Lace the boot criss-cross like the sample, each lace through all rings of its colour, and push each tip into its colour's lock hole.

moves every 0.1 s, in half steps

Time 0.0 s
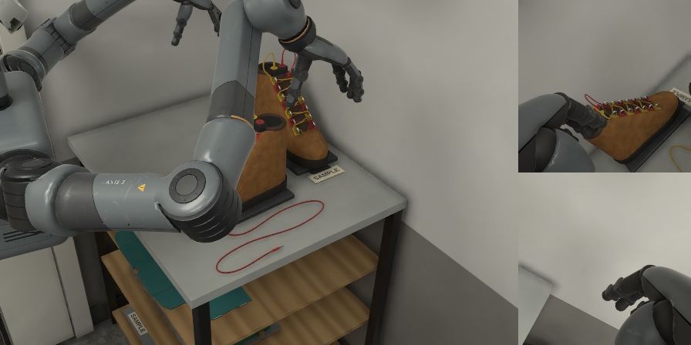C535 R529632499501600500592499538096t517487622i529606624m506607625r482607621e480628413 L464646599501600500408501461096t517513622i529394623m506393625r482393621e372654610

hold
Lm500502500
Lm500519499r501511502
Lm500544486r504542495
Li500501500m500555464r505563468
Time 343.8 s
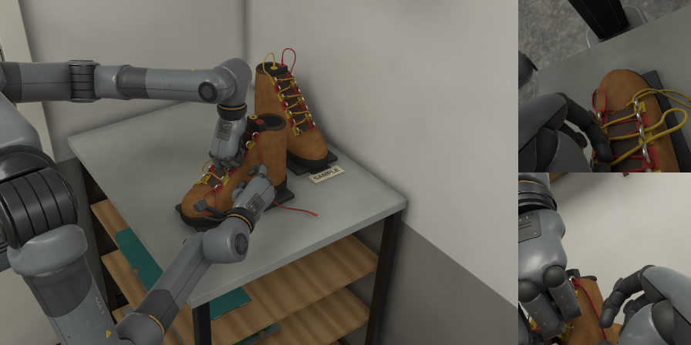C535 R494704531483531593579447532004t517532608i525561609m506544575r487540566e437704404 L487699543534585540545448572000t517462607i524448609m506455563r487458557e400657559

R475474551
R478480544
R487494522
R496498509
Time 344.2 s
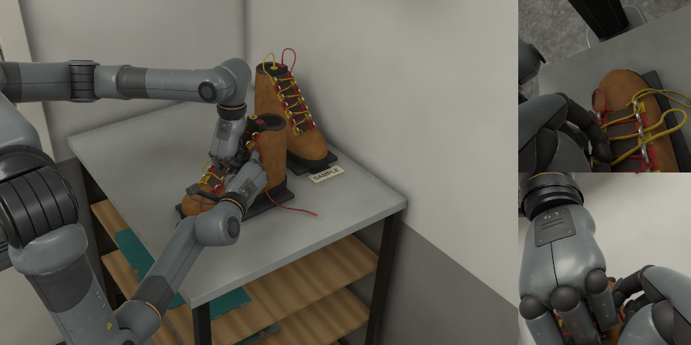C535 R490700540483532593578447533004t517532608i525561609m506544575r487540566e436706410 L487699544534585540545448572000t517462607i524448609m506455563r487458557e400657559

R499498504 L502500500
R499500502
hold
hold
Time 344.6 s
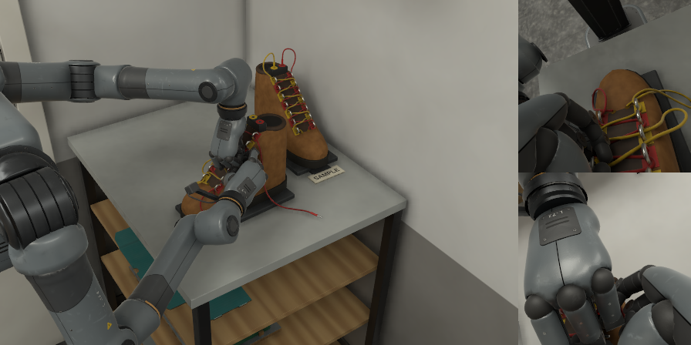C535 R489700540483532593578447533003t517532607i525561609m506544575r487540566e436706411 L487699543534585540545448572000t517462607i524448609m506455563r487458557e400657559

Rt500504500i500497500
Rt500506500i499495500
Ri500495500
Ri500494499
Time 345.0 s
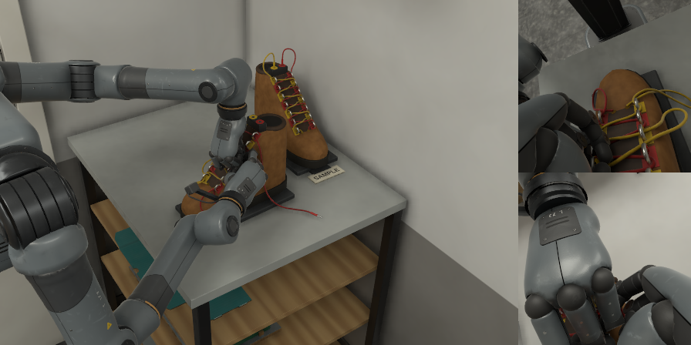C535 R489700540483532593578447533000t517538607i525556609m506544575r487540566e436706411 L487699543534585540545448572000t517462607i524448609m506455563r487458557e400657559

Rt500498500i500494499
hold
Rt500501499i500499499
Rt501505498i500498498m500500497r500500498
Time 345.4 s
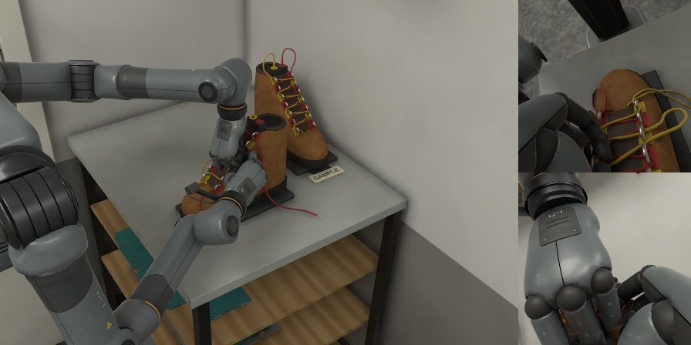C535 R489700540483532593578447533000t517536607i524552609m506544575r487540566e436706411 L487699543534585540545448572000t517462607i524448609m506455563r487458557e400657559

Rt501508497i500496497r500500497
Ri500495497m500500497r500500497
Ri500494497m500500497r500500497
Rt501503499i500496498m500500497r500500497
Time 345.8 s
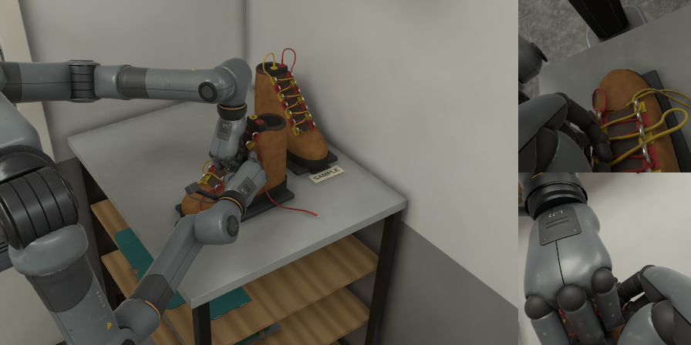C535 R489700541483532593578447532000t517538607i524553609m506544570r487540562e436706411 L487699543534585540545448572000t517462607i524448609m506455563r487458557e400657559

Rt501501500i500497499m500500497r500500497
Rm500500497r500500497
Rt500502499i500497498r500501498
hold
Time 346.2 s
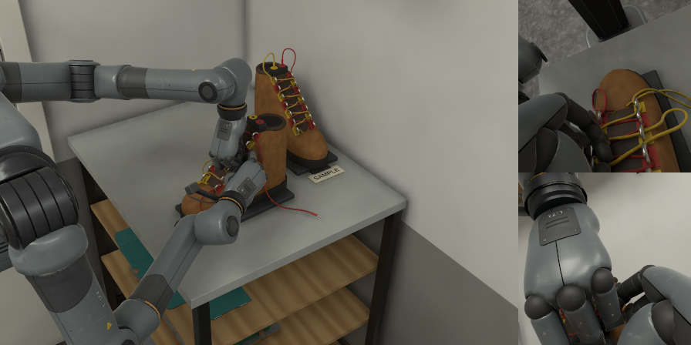C535 R489700540483532593578447532000t517538607i524553609m506544567r487541559e436706411 L487699543534585540545448572000t517462607i524448609m506455563r487458557e400657559

hold
Li500507496r500499500
Lt501497498i500503497m500500503r500500503
Lt501500500i500498499m500500506r500501505
Lt501502501i501495500m500502509r500503507
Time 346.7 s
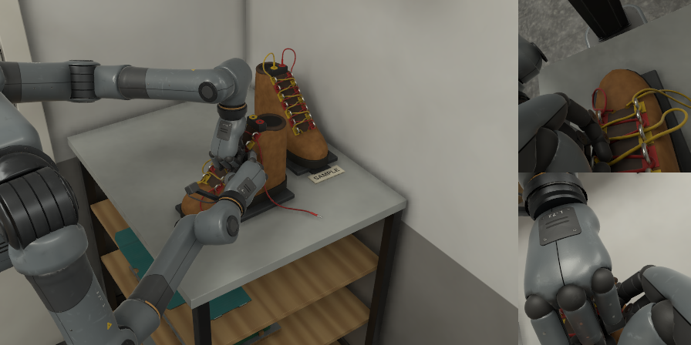C535 R489700540483532593578447533000t517538607i524553609m506544567r487541559e436706411 L487699543534585540545448572000t517462607i525446609m506456568r487459561e400657559

Lt500503501i500495500m500501508r500502507
Lt500503501i500496500
Lt500503501i500499500
L498498500t500503501
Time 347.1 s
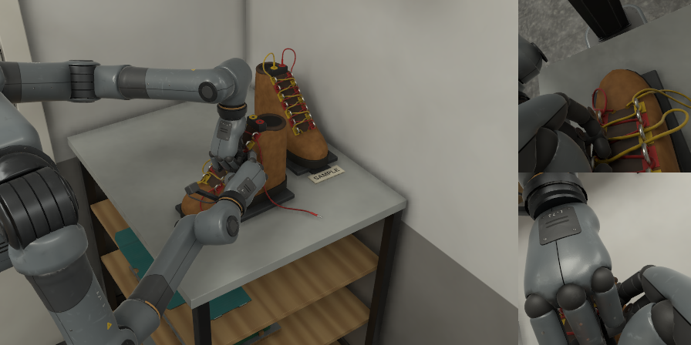C535 R489700540483532593578447533000t517538607i524552608m506544567r487541559e436706411 L487699543534585540545447572000t518464607i525442609m506457574r487460566e400657559

R500500500498500500500t501503499r500501500 L492494502t499506501i500498500
R500500500496502501500m500501499 L485488506
R500498500490506500500 L476484512495498497500t500502500i500498500
R500496498472518503500i500497499r500500499 L468482522484494494500
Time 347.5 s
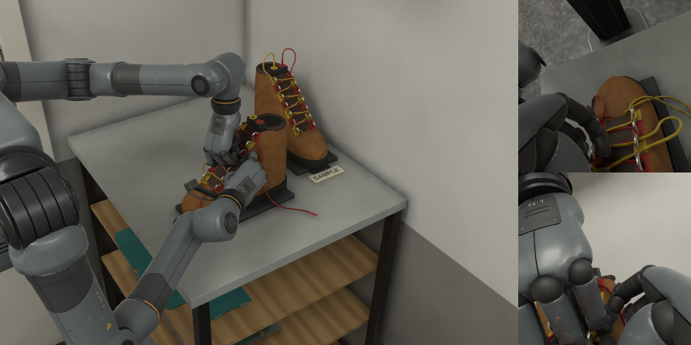C535 R490701540487539591580450533000t517538607i524552608m506545566r487542559e435706411 L483696545535585538544449574004t517469608i525440609m506457574r487460566e397657562

R498494499454530505500m500500499e481504517 L463484536470488489500t500499500
R498492499442538506500t502504498i500496498e504502532 L461486544456482482500
R500492498434544508500t502505498m500500499r500501499e516498564 L461490551445478476500
R501494498430548509500i500495497m500500499e531490591 L464494554440476473500
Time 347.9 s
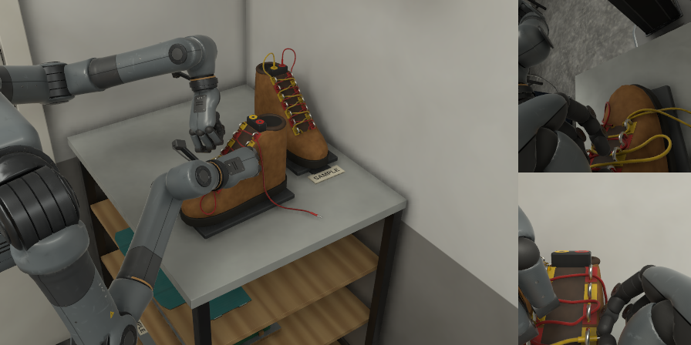C535 R491700539508574566591468525000t517539607i524551608m506545565r486542557e434706419 L475693554545588513526473593003t517468608i525440609m506457574r487460566e381663568

R500494500430546509500t502506497m500500499e564474604 L464494554440476473500
R498494500434542508500m500500499r500500499e588456600 L463494550440476475500
R500494500442536506500t501503499i500497498e584446593 L466496545445478476500
R502494500460524506500t501502499m500500502r500499501e557456566 L474498535456482482500
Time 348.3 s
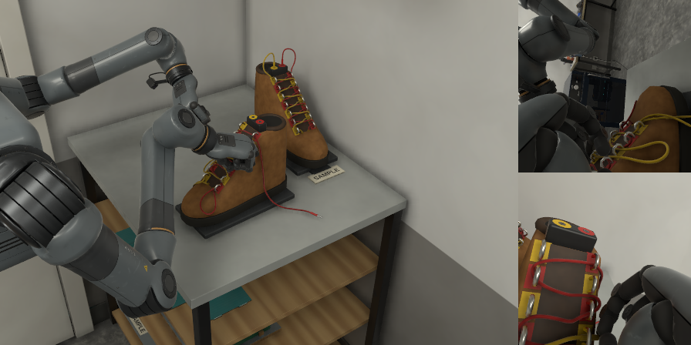C535 R491700537518595524598480508000t517540607i524551608m506545564r486543557e450698440 L468692564561578486507512599003t517468608i525440609m506457574r487460566e363672568

R502496500478514503500r500499503 L483500523470488487500
Rm500499503e512488516 L492500510486494493500
Rm500500501
Rt501502500i500498499
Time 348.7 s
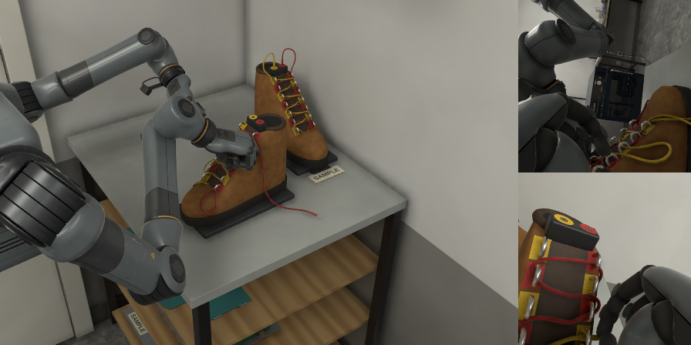C535 R491699537518597517598481505000t517540607i524551608m506544567r487542559e454695444 L466691566565573481504522598003t517468608i525440609m506457574r487460566e359676566

hold
hold
R501500498 L502500501498494507500
R504500493 L506498501496484515500
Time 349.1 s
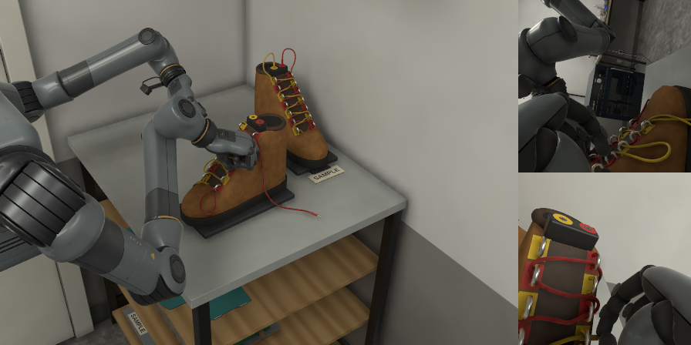C535 R491699536518597517598481505000t517540607i524551609m506544567r487542560e454695444 L467691566563575482500523597003t517468608i525440609m506457574r487460566e359675566

R509500487 L511496503492472527500
R516500480500498502500 L516496506491462537500
R532508470499492506500e524500461 L516496508490454542500
R548520460494482510500e532498447 L519496510490450542500
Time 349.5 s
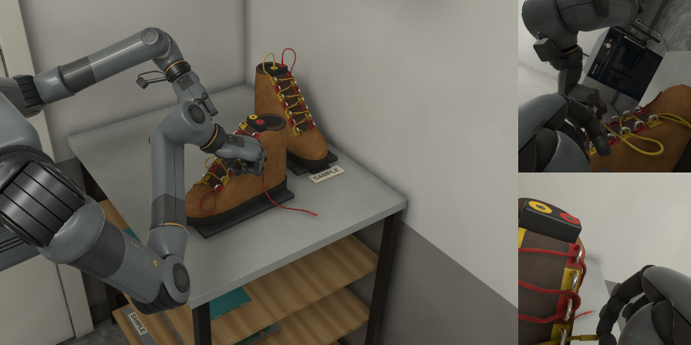C535 R497701531514598517598484510000t517540607i524551609m506545567r487542560e456695439 L469691569544590492464525590003t517468608i525440609m506457574r487460566e360672568

R564534449489468515500e531498435 L519496510489446540500
R573546443484458520500e532494430 L518496508490444535500
R575556443481450517500i500497498 L517498510491440531500
R572562449482446513500t501502499r500500499 L519498512494438524500
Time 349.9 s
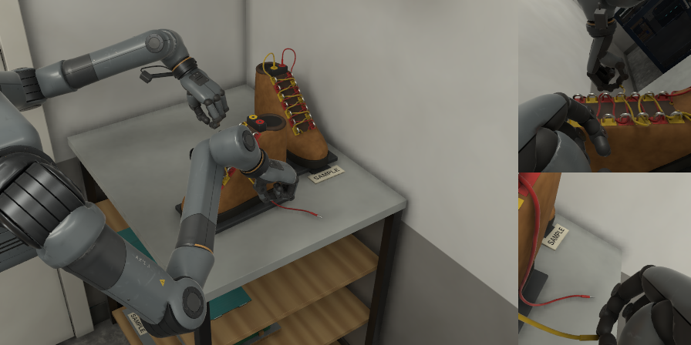C535 R512712519498600506590500543000t517540607i524551609m506545567r487542560e463694425 L473691571521598499424517563003t517468608i525440609m506457574r487460566e361668571

R567570453485452506500 L519502510494436516500
R561574456491458498500 L516504508494434510500e492514494
R538568470499468494500r500500501 L516506506496434499500e486526487
R514558490502480493500m500500501 L517506502497436488500e482538478
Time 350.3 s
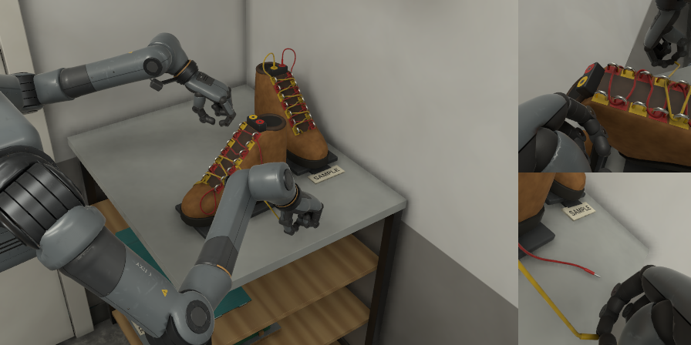C535 R523727511498600499575502566000t517540607i524551609m506545567r487542559e467691414 L477692573516599504403515518003t517468608i525440609m506457574r487460566e360671569

R483546516502490493500 L514504499497438478500e477552466
R463534534 L510506498497442470500e476566452
R461526534t501501499 L505508497495450462500e472580435
R471520526m500500499 L503508495495454454500
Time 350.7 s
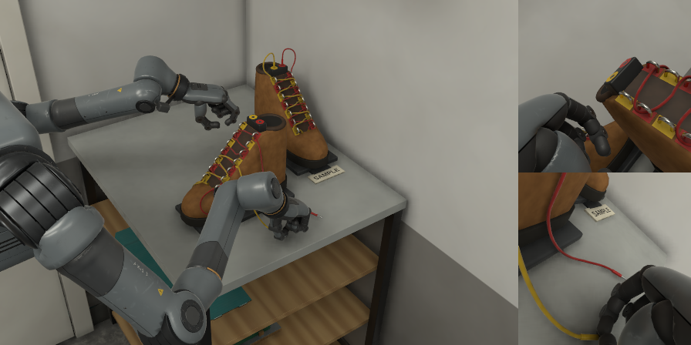C535 R516734517500600500573500569000t517540607i524551609m506545567r487542560e464694416 L479693573537592511411539478003t517468608i525440609m506457574r487460566e355684560

R482514513 L500508492492460449500
R493508504i500498499 L496508491488468443500
R497504503t500501500i500499500m500500501 L492510492485478440500
Rt500499500i500501500m500500501 L488516493481488439500
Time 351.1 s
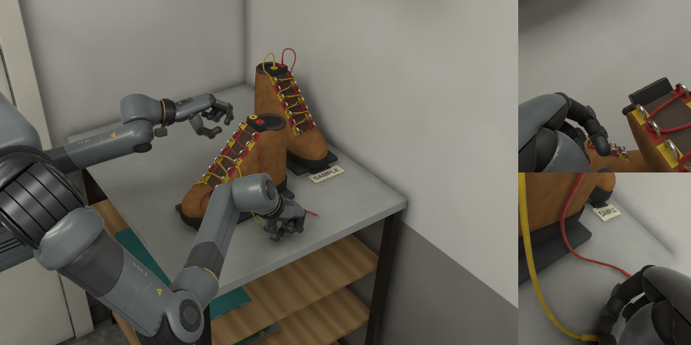C535 R515736519500600500573500569000t517539607i524551609m506544567r487542560e463695418 L480693571570570513441568456003t517468608i525440609m506457574r487460566e350702533

R498498500i500502500 L482518494472500443500
R494496499t500498500i500503500 L478518493465512451500
R484494504t500497500i500503500 L476516494458524461500
R473494507t500492500i501508500m500499503r500499503 L478514493454534472500
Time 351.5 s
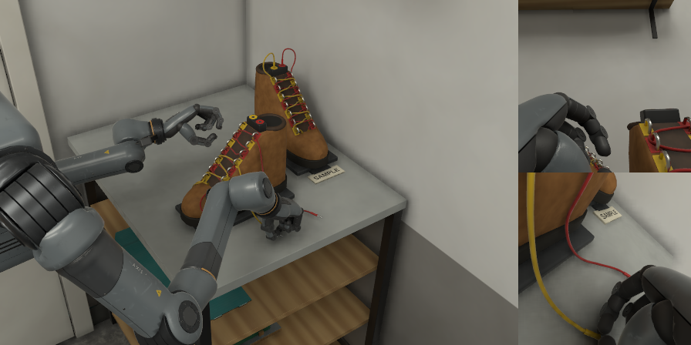C535 R512735519500600500573500568000t517536607i525555609m506544568r487542560e462695418 L476696568589542486458570442003t517468608i525440609m506457574r487460566e343705524

R473496507i501508500m500499505r500499505 L484514494455536484500
R479498505m500500505r500499505 L492514494462534495500
R488500503m500500504 L504514491473524500500
Rt500500501r500500502 L512514491486512501500
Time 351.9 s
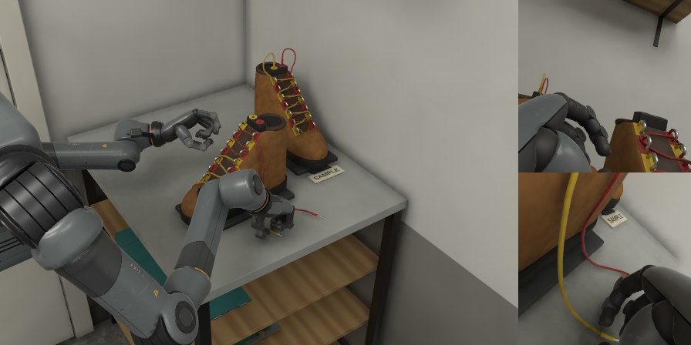C535 R508735520500600500573500568006t517530607i525562609m506544574r487540565e461696418 L475698565585531458448557436003t517468608i525440609m506457574r487460566e337695544

L513508493
Rm500500501r500500501 L507504496498502500500
hold
hold
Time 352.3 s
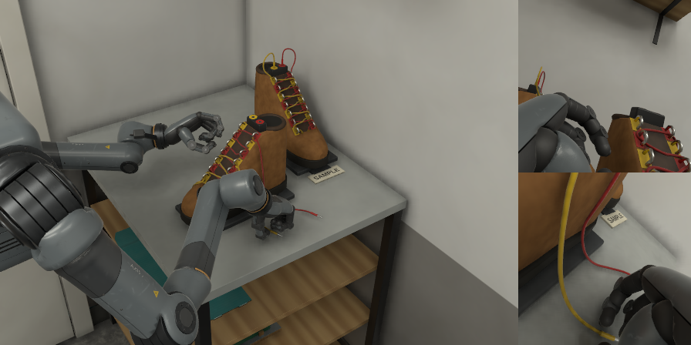C535 R508735520500600500573500568006t517531608i525562609m506544575r487540566e461696418 L476699565585530456447556436003t517468608i525440609m506457574r487460566e338694546

hold
hold
hold
hold
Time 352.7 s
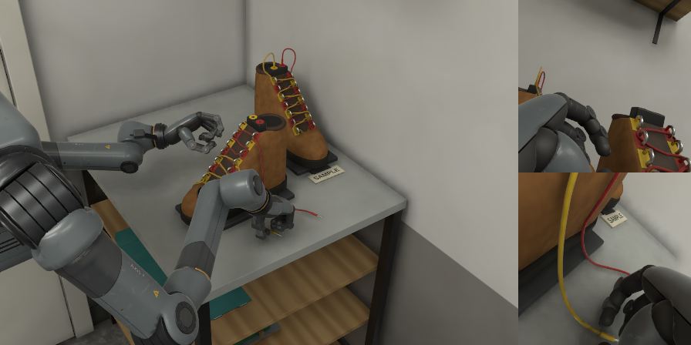C535 R508735520500600500573500568006t517531608i525562609m506544575r487540566e461696418 L476699565585531457447556436003t517468608i525440609m506457574r487460566e338694546

hold
hold
hold
hold
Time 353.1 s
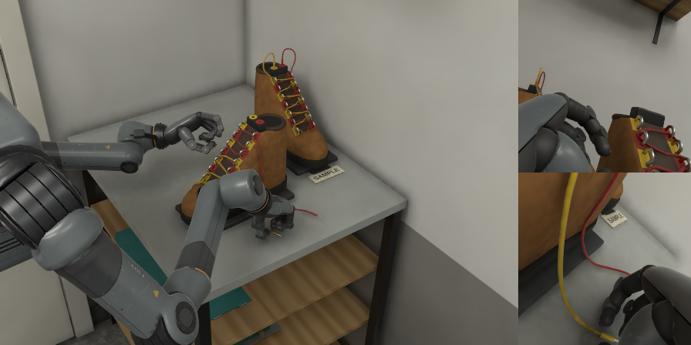C535 R508735520500600500573500569006t517531608i525562609m506544575r487540566e461696418 L476699565585531457447556436003t517468608i525440609m506457574r487460566e338694546

hold
hold
hold
hold
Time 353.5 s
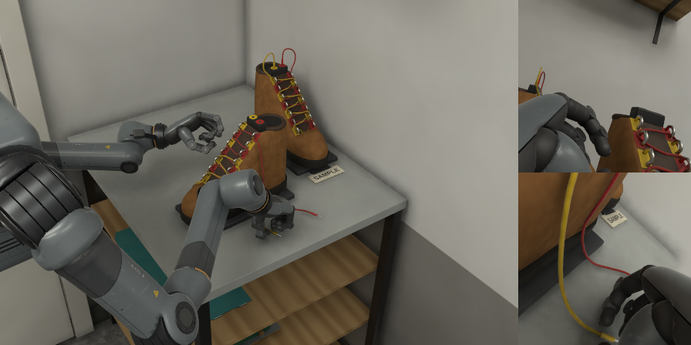C535 R508735520500600500573500569006t517531608i525562609m506544575r487540566e461696418 L476699565585531457447556436003t517468608i525440609m506457574r487460566e338694546

hold
hold
hold
hold
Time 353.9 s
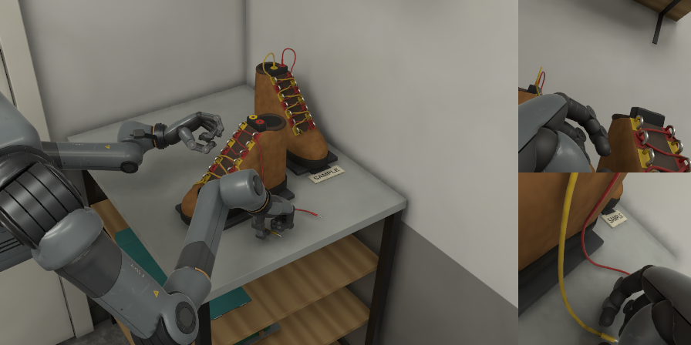C535 R508735520500600500573500569006t517531608i525562609m506544575r487540566e461696418 L476699565585531457447556436003t517468608i525440609m506457574r487460566e338694546

hold
hold
hold
hold
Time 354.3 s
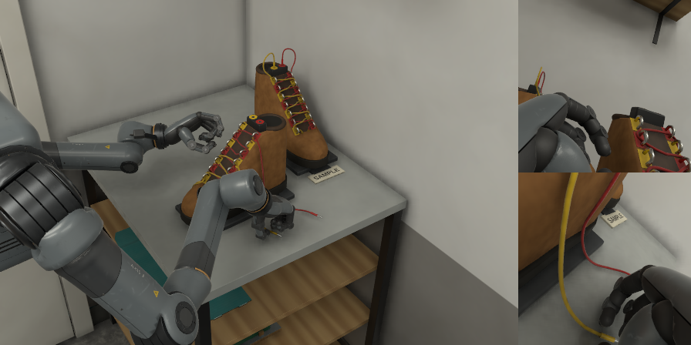C535 R508735520500600500573500569006t517531608i525562609m506544575r487540566e461696418 L476699565585531457447556436003t517468608i525440609m506457574r487460566e338694546

hold
hold
hold
hold
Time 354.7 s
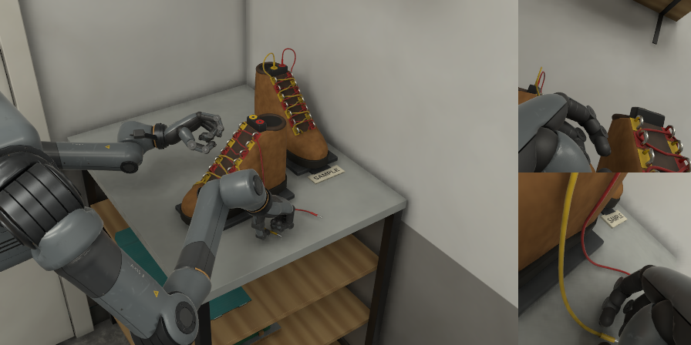C535 R508735520500600500573500569006t517531608i525562609m506544575r487540566e461696418 L476699565585531457447556436003t517468608i525440609m506457574r487460566e338694546

hold
hold
hold
R500498500500502500500
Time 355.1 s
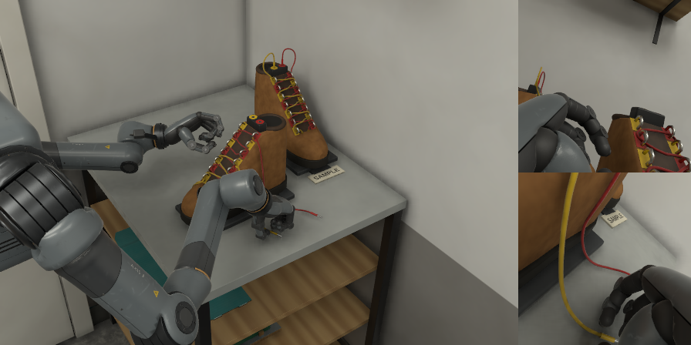C535 R508735520500600500573500568006t517531608i525562609m506544575r487540566e461696418 L476699565585531457447556436003t517468608i525440609m506457574r487460566e338694546

R500498500500510500500
R502498501500520500500
R504500501500526500500
R504500501500526500500
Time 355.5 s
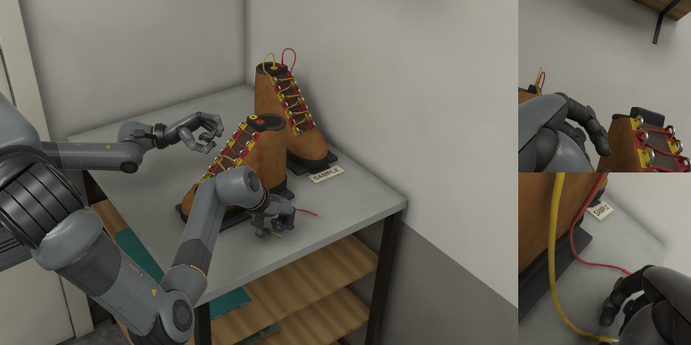C535 R509735520500600500581500558006t517531608i525562609m506544575r487540566e459697420 L476699565585531457447556436003t517468608i525440609m506457574r487460566e338694546

R502498501498526500500
R502498500498524500500
R502500500500514500500
R500502500
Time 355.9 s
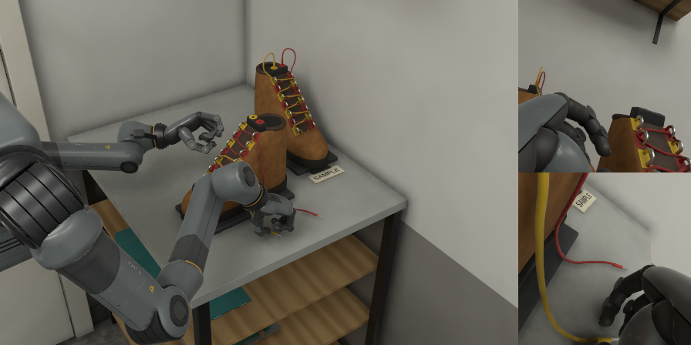C535 R509735520499600500590500544006t517531608i525562609m506544575r487540566e457698424 L476699565585531457447556436003t517468608i525440609m506457574r487460566e338694546

R500506500
R500510500
R500510500
hold
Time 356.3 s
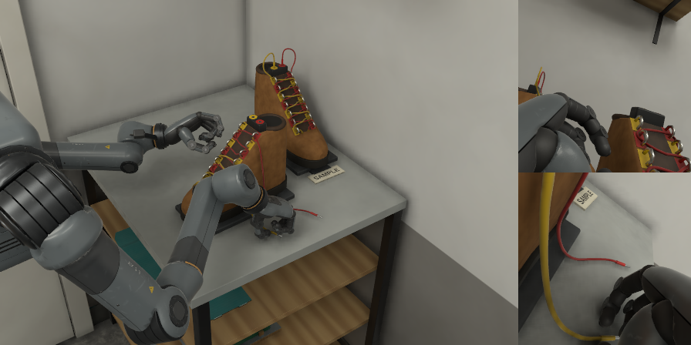C535 R509736520499600500590500545006t517531608i525562609m506544575r487540566e456698424 L476699565585531457447556436003t517468608i525440609m506457574r487460566e338694546

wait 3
R500502500
hold
hold
R500502500t500499500
hold
hold
Rt500504500i499495500
hold
Rt500504500
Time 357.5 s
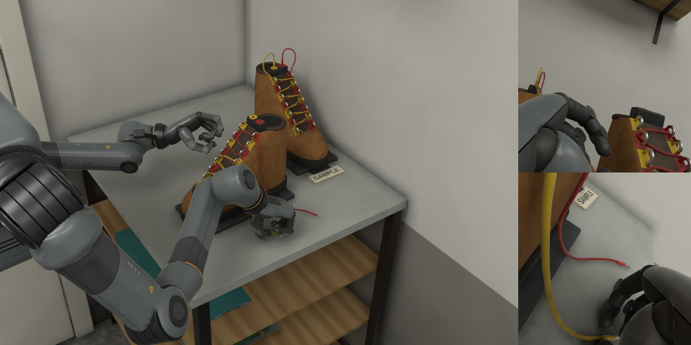C535 R509736521500600500589500545001t517533607i525558609m506544575r487540566e456698424 L476699565585531457447556436003t517468608i525440609m506457574r487460566e338694546

Rt500503500i499495500
R500502500
Rt500503500i499495500
Rt500503500
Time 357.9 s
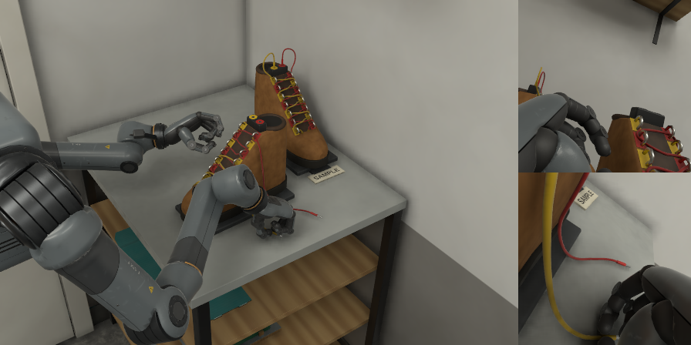C535 R509737521500600500589500545000t517536607i524553609m506544575r487540566e456698424 L476699565585531457447556436003t517468608i525440609m506457574r487460566e338694546

Rt500503500i500497500
Rt501501499i500498499
Rt501504498i500495497m500500498r500500498
R500502500t501507497i499493496m500500497r500500497
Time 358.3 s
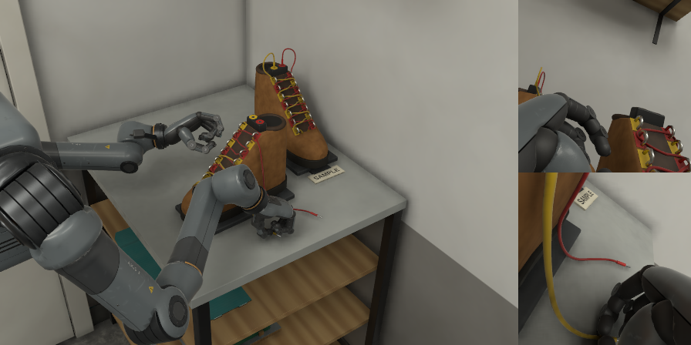C535 R509736521500600500589500545000t517537607i524552609m506544574r487540566e456698424 L476699565585531457447556436003t517468608i525440609m506457574r487460566e338694546

Rm500500497
Rm500500497r500500497
Rm500500497r500500497
Rt502503499i500496498m500500497r500500497
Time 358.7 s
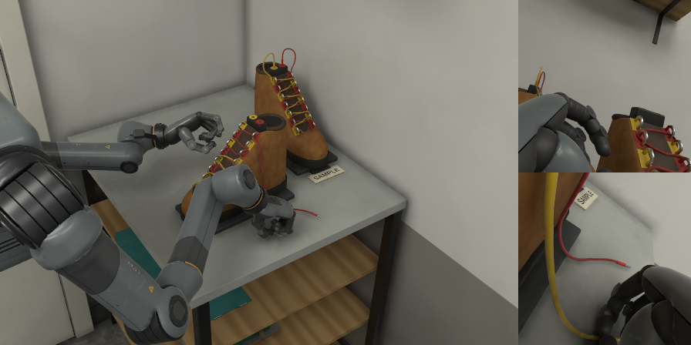C535 R509736521500600500589500545000t516538607i524552609m506544570r487541562e456698424 L476699565585531457447556436003t517468608i525440609m506457574r487460566e338694546

hold
hold
hold
hold
hold
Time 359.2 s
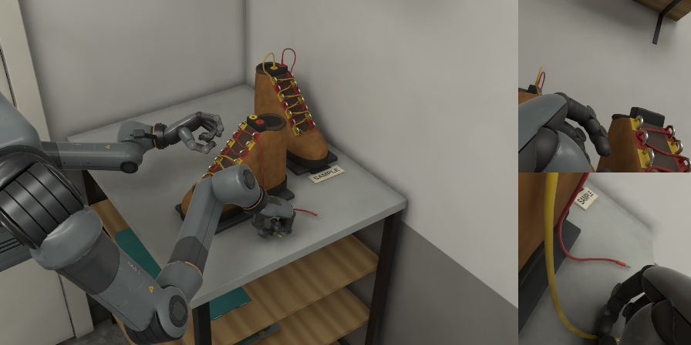C535 R509736521500600500589500545000t516538607i524552609m506544568r487540560e456698424 L476699565585531457447556436003t517468608i525440609m506457574r487460566e338694546

R500500500
R500494500500498500500
R500488500500494498500
R498478500497482497500
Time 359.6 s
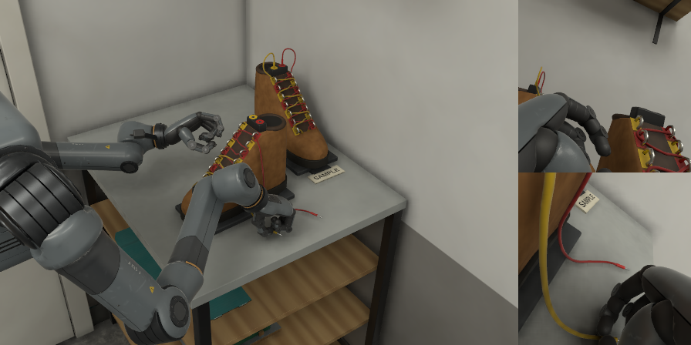C535 R509735521500600499588500548000t516538607i524552609m506544568r487540560e457698424 L476699565585531457447556436003t517468608i525440609m506457574r487460566e338694546

R496470501497466495500
R496468501494450491500
R496470499493440489500
R494470501491436488500
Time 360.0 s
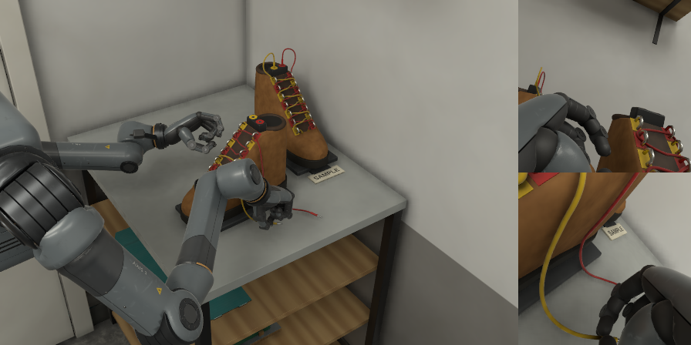C535 R509728520509600496562498578000t516538607i524552609m506544568r487540560e462695418 L476699565585531457447556436003t517468608i525440609m506457574r487460566e338694546

R492470502488434486500
R492470502488434486500
R494470501486436487500
R494470501484436485500
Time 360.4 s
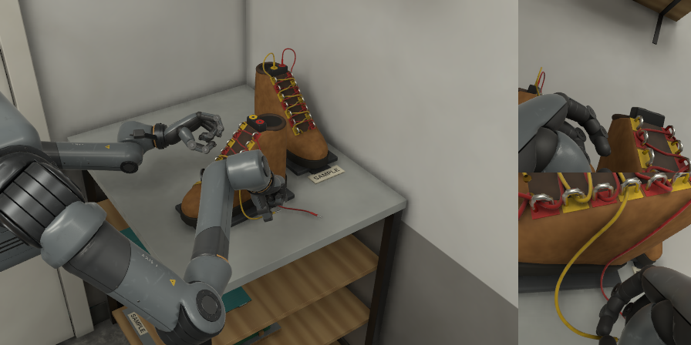C535 R508722521521598493523502597000t516538607i524552609m506544568r487540560e472687414 L476699565585531457447556436003t517468608i525440609m506457574r487460566e338694546

R492470502482436486500
R492470502481436488500
R492470502481436488500
R494468501481438488500
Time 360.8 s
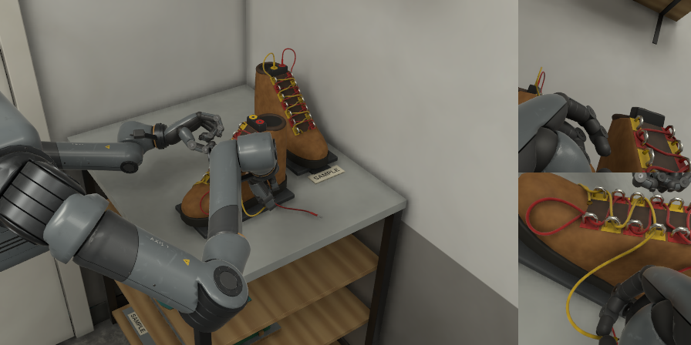C535 R506715521536593494470518594000t516538607i524552609m506544568r487540560e481676415 L476699565585531457447556436003t517468608i525440609m506457574r487460566e338694546

R492468502479438491500
R493466504477436491500
R491464506477436491500
R489462507478436493500
